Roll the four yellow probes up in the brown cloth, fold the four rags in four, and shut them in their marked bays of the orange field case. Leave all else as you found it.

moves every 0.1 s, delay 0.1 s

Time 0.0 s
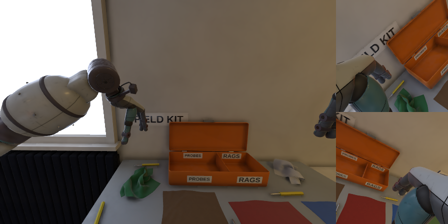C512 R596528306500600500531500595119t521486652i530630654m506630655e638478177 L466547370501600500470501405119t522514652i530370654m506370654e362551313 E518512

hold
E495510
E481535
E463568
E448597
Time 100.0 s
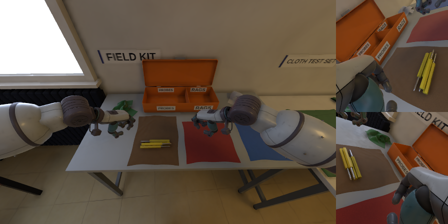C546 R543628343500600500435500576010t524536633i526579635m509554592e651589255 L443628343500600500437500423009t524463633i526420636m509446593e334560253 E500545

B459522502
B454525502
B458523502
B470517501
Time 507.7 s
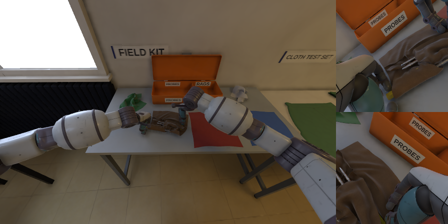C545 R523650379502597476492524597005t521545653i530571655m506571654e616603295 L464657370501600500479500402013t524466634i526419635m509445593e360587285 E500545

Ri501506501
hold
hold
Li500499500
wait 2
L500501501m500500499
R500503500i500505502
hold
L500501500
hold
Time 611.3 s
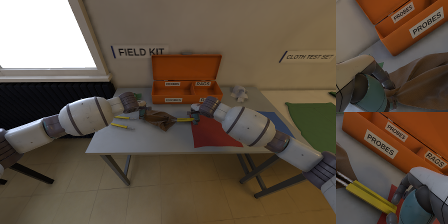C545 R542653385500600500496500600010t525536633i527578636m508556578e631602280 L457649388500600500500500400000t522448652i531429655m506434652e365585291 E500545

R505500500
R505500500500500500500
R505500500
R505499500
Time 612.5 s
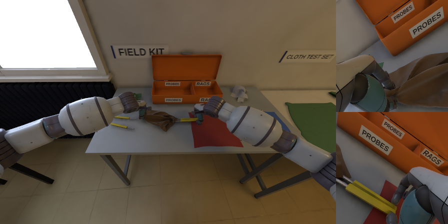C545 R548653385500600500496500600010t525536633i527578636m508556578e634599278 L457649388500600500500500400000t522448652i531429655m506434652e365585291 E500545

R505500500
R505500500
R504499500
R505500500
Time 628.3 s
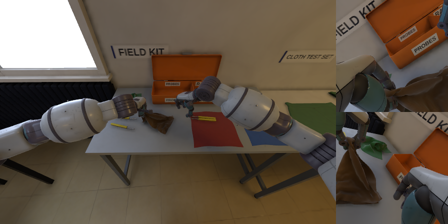C545 R522628379501600501444500583039t522517644i522599645m508554593e629591291 L461631376500599517500517401000t521448651i531429654m506434652e358581286 E500545

R500500500
R500501500500500500500
R500500500
R500500500 L500500500
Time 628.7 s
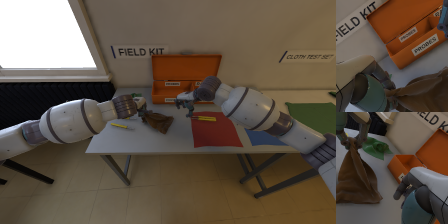C545 R521628379500600500442500582039t522517644i522599645m508554593e629591291 L461631376500598517500517402000t521447651i531429654m506434652e358581285 E500545

hold
Rt500499501i500502502m500500502
Rt501493505i501511507m499502518
Rt501481509i504522509m498524546
Rt498475507i505522506m498552555
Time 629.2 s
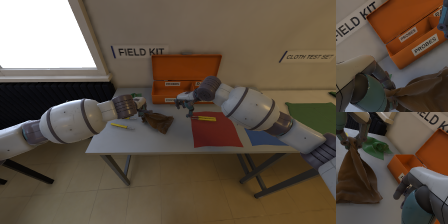C545 R522628379500600500442500582043t522515646i522603648m508554599e629591291 L461631376500598517500517402000t521447651i531429654m506434652e358581286 E500545

Rt498479503i506516502m499562538
Rt500489500i504507500m500545513
Rt500495499i502504499m500525500
Rm500514500
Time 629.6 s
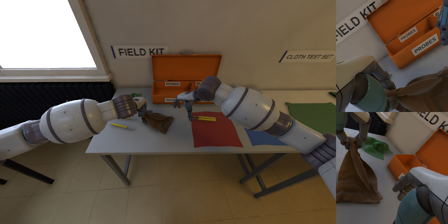C545 R522628379500600500442500582114t521488652i529628654m506617655e629591291 L461631376500599517500517401000t521447651i531429654m506434652e358581286 E500545

Rm500508500
Rt500501500i500502499m500502500
R501499499500500501500t500501500i500504499 L501497499501500499500
R503498498499501503500t500501500i500502499m500499500 L503493498502500499500
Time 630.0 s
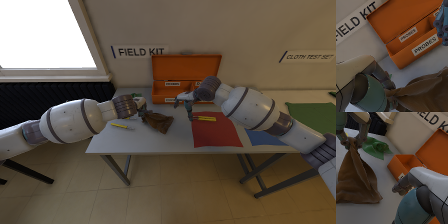C545 R522628379500600500442500582119t521487652i529625655m506630654e629591291 L461631376500598517500517402000t521447651i531429654m506434652e358581286 E500545

R505497496499502505500t500501500m500498500 L505488496503501498500
R507496495499502507500t500504501e513498488 L507484495504501498500
R509494493498503509500t500505501i501503499m500499500 L507479495505501497500
R511493492497503511500t500508502i500503499m500499500 L509476494506501496500e497495499
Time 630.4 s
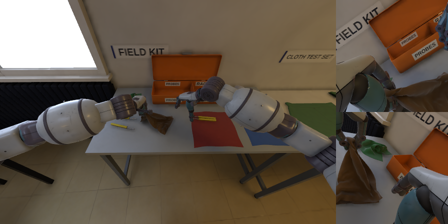C545 R523627377494600499444497583115t522489652i529622656m506628654e632591288 L463626375503598521500521402000t521447651i531429654m506434652e357581285 E500545

R511494492497504512500t500503500i500505498m500498500 L510475494506501496500e496494498
R511495492497504511500t500503500i500502498m500495500 L511475493506501496500e498496499
R510494492498503511500t500503499m500495500 L510474494506501496500
R510495492498503511500t500504500i501501498m500495500 L509475494506501496500
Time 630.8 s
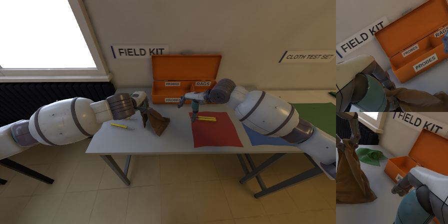C545 R527624374479598496449492586107t522495653i529620656m506625654e639591280 L467616373508595529500530404000t521447651i531429654m506434652e356579284 E500545

R510494492497504512500t500504500i501499498m500495500 L509474494506501496500
R509494492497504512500t499504500i500496498m500495500 L508474494506501496500
R507496491498504511500i500499499m500495500 L507474494506502496500e496494499
R504496492499505511500t500503500i500497500m500495500 L506473495506502497500e496492499
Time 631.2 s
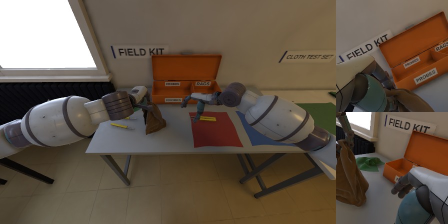C545 R530622371463593494455488589097t522500653i530617655m506619654e645590272 L471605371514592537500537407000t521447651i531429655m506434652e356579284 E500545

R501497492499505511500t500502500i500499500m500499500 L505473495506502497500e497493499
R500496493499505511500t500506500i500495500m500499500 L505473495505502497500e497494499
R498499492499505510500t500502500i500498500m500497500 L505475494505502497500e497495500
R497497492500506510500t500502500m500498500 L506473495505502497500m500503499e498494501
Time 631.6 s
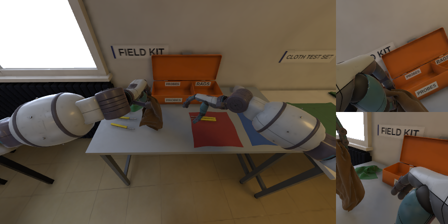C545 R530620368449586496464483592090t521504653i530614655m506615654e648591264 L474594369519588544499545411000t521447651i531429655m506434652e354576283 E500545

R495498492500506511500t500499500i500498500m500497500 L506473495505502497500e498495500
R494497492500506511500t500500501 L505473495505502497500e499495500
R494498492500506510500t500502500i500499500m500499500 L505474495505502497500e498495500
R494499492500506510500t500507500i500497500m500499500 L505474495506502497500e499495501
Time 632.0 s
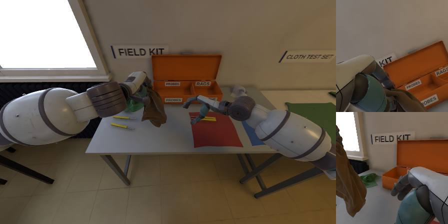C545 R528618365437578501474478594086t521505653i530612655m506612654e650594258 L476582367524584550499551414000t521447651i531429654m506434652e353574284 E500545

R495498493500506511500t500499500i500499500 L505473495506501497500e499494502
R495499492500506511500t500502500i500495500m500496500 L505473495505501496500
R494498492501506510500t500498500i500499500m499498500 L506472495505502496500
R493499492500506510500i500499500 L505474495505502497500
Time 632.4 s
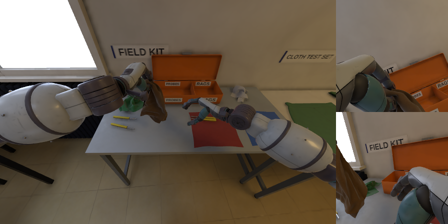C545 R526617362427568507486476596082t521508654i530609655m506610654e650599251 L479571365529578555500558418000t521447651i531429654m506434652e353571284 E500545

R494499493500506509500t500499500 L504477496505502498500
R495499494500505508500 L504480497504502498500
R496500495500503506500 L503486497503501498500
R498500498500502504500 L502490498e500496502
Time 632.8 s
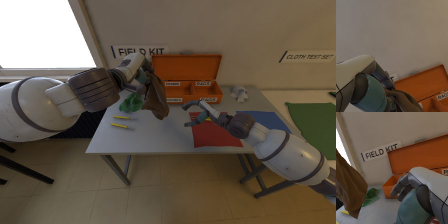C545 R523616359420558513497474597081t521507653i530608655m505609654e647607244 L481561363533574559500563422000t521447651i531429654m506434652e353570285 E500545

L501495499502500499500e499496500
Le499498500
hold
hold
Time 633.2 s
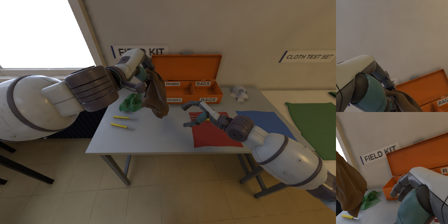C545 R522616359418555515500474597081t521507653i530608655m505609654e645610242 L481558363534571561500565424000t521447651i531429654m506434652e353569285 E500545

hold
R500500499
hold
hold
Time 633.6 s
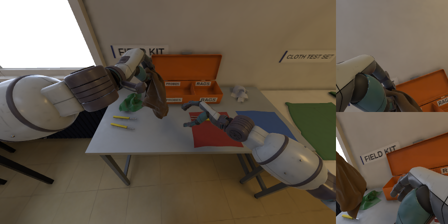C545 R522616359418555515500474597081t521507653i530608655m505609654e646610242 L481558363534571561500565424000t521447651i531429654m506434652e353569285 E500545

hold
hold
hold
hold
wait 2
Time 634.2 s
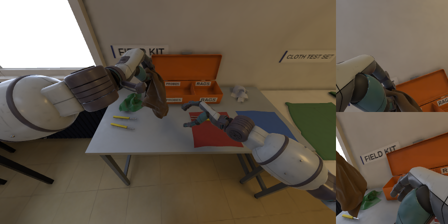C545 R522616358418555515500474597081t521507653i530608655m505609654e646610242 L481558363534571561500565424000t521447651i531429654m506434652e353569285 E500545

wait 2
R497500500499500501500m500499500
R494501500498500503500t500503500i500498500
R490502501497499506500t500510500i500493500m500496500
R487503501496499508500t500502500i500497500m500497500
